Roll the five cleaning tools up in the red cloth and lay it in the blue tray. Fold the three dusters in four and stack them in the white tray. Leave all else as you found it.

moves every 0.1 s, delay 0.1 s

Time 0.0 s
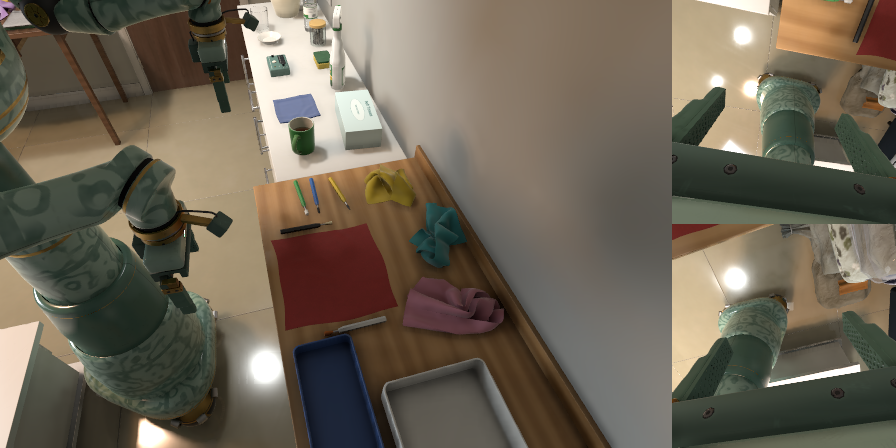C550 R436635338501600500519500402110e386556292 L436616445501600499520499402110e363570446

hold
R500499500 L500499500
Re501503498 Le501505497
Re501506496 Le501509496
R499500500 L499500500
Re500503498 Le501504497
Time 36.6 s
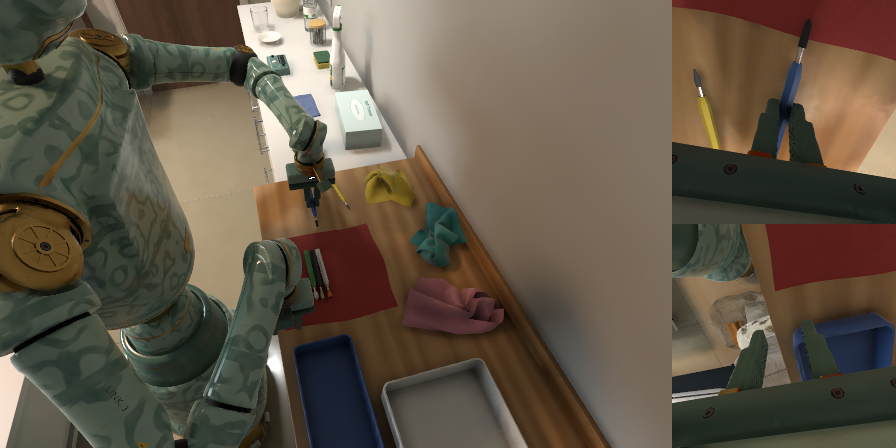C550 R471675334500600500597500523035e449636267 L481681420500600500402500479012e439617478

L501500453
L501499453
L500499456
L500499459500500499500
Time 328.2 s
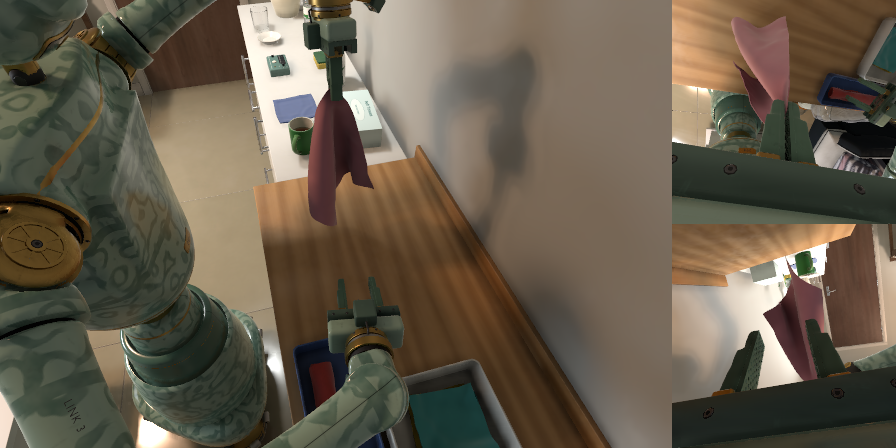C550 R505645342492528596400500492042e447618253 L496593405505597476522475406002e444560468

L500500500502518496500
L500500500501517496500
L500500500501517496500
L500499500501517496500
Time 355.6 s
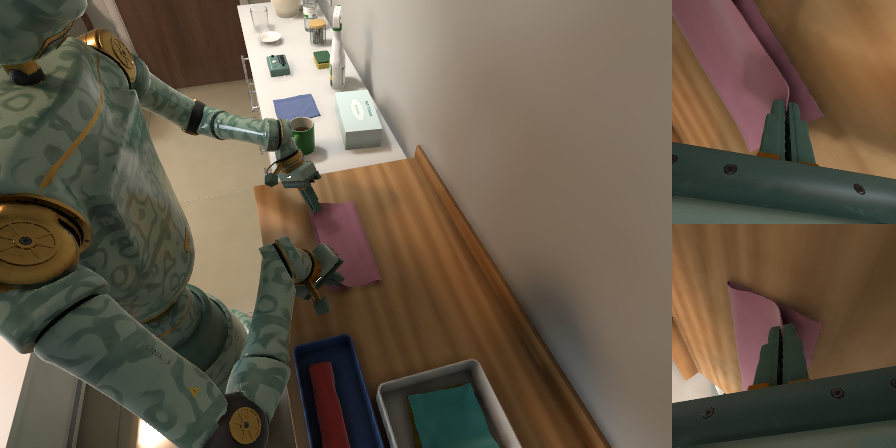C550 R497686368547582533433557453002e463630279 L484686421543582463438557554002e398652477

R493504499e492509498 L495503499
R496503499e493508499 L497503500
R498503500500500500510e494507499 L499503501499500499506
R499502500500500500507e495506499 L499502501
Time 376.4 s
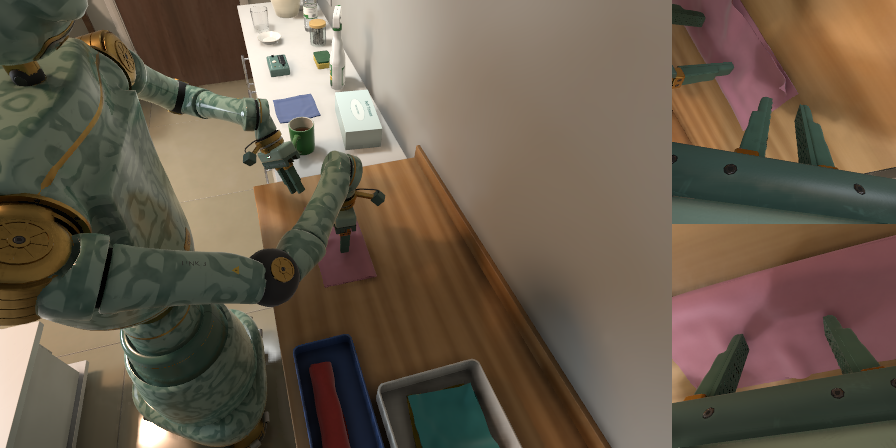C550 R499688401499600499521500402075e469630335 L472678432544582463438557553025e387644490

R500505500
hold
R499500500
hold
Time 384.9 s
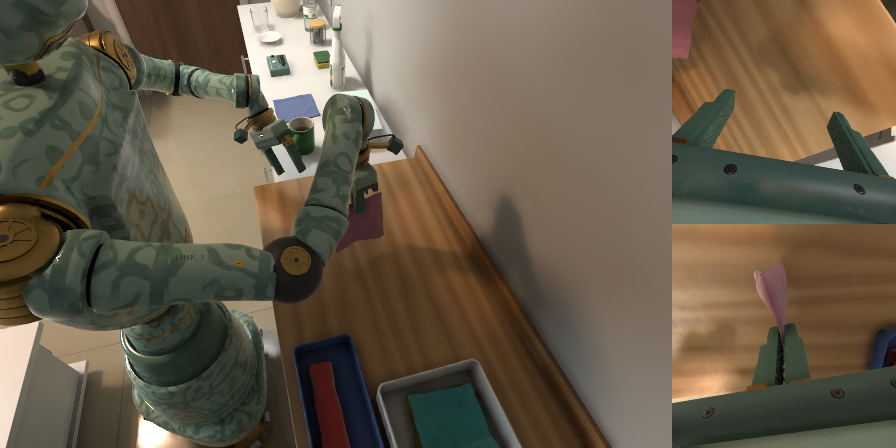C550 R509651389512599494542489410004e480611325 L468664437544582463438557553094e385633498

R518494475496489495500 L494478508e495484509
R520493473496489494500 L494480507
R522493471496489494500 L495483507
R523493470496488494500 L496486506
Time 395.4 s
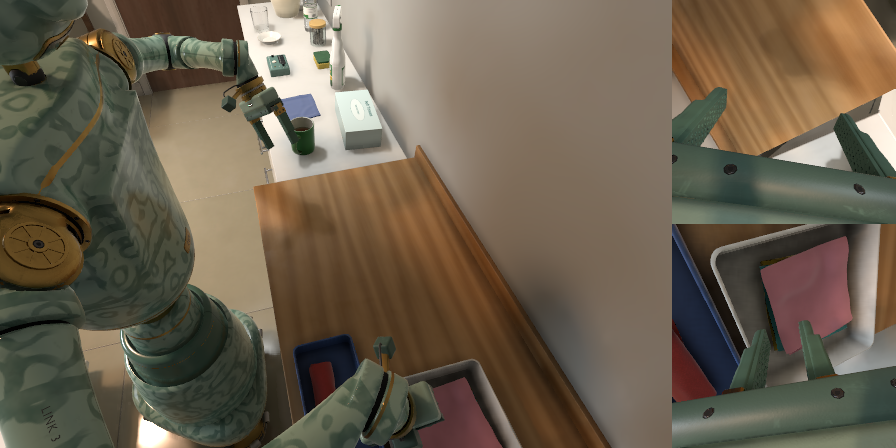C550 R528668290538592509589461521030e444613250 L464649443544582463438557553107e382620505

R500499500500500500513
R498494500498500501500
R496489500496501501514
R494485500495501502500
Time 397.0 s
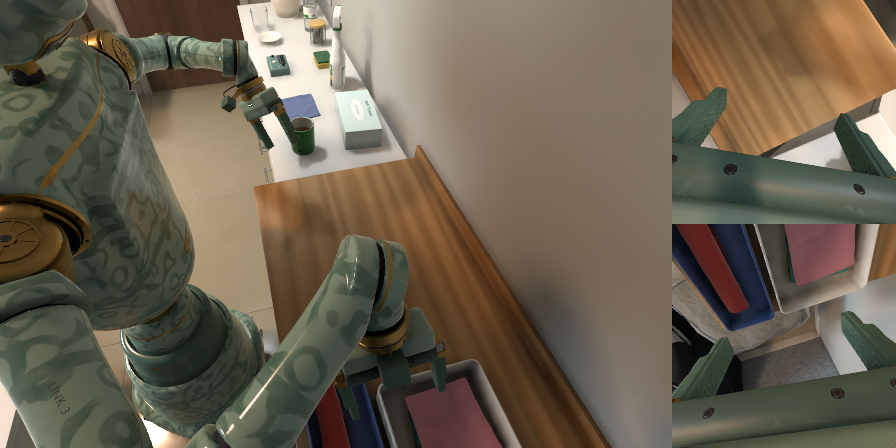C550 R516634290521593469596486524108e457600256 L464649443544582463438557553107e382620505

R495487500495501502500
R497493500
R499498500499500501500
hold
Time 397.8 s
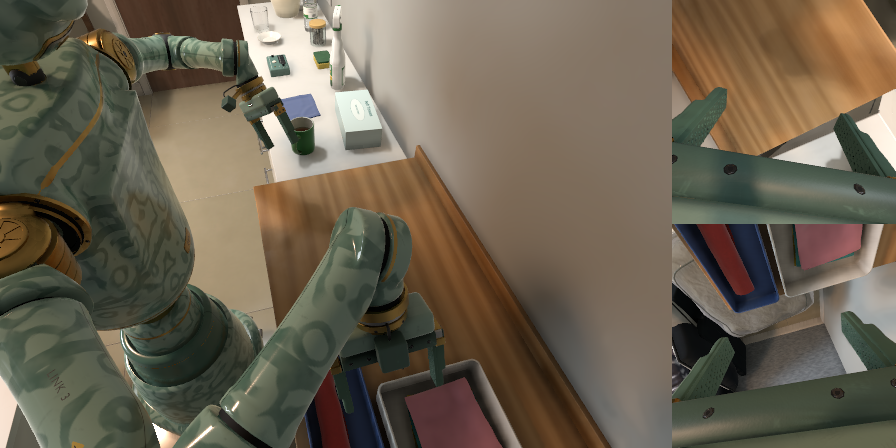C550 R514629290518591462597491524108e459595257 L464649443544582463438557553107e382620505

hold
hold
hold
hold
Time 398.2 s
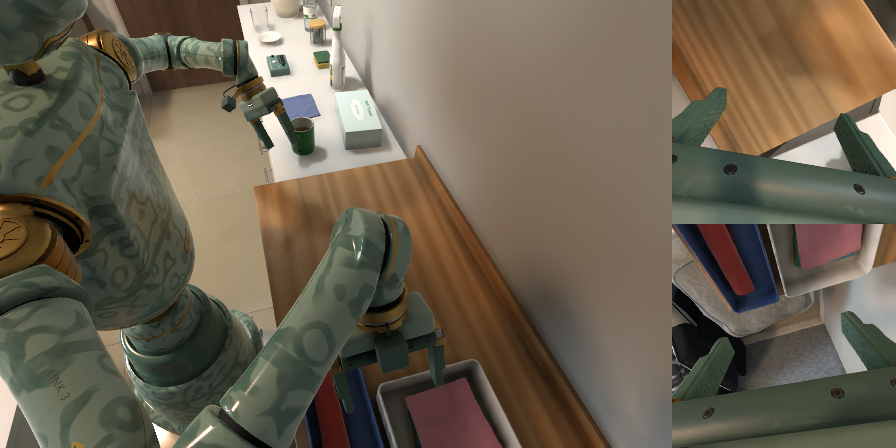C550 R514629290518591462597491524108e459595257 L464649443544582463438557553107e382620505

hold
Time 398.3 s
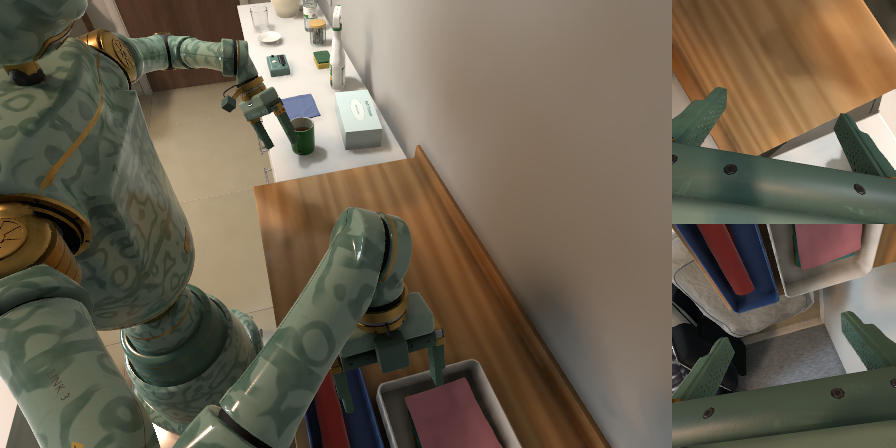C550 R514629290518591462597491524108e459595257 L464649443544582463438557553107e382620505

hold
hold
hold
hold
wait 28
done
